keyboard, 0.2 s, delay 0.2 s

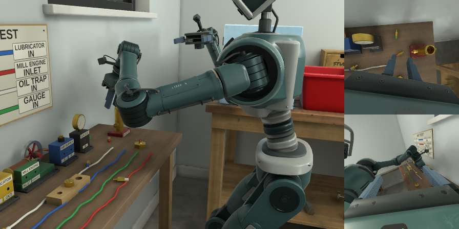R 72 72 1371, -45 7 -89, -88 10 46, 110. L -208 291 1168, -33 92 23, 57 0 82, 30. Base. Camera 438, 1 27 96, 100 -2 0

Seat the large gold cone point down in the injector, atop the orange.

L> a4 f5 s46 q6
